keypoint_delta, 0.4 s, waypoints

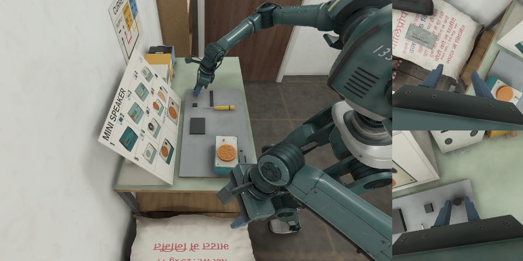R -19 640 737, -36 93 2, 6 0 100, 31. L 70 519 165, -32 95 -6, -21 -1 98, 66. Base. Camera 1489, -2 78 62, 100 3 0

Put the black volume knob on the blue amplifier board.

R499502500502500531498500469 L500500500 B500500500
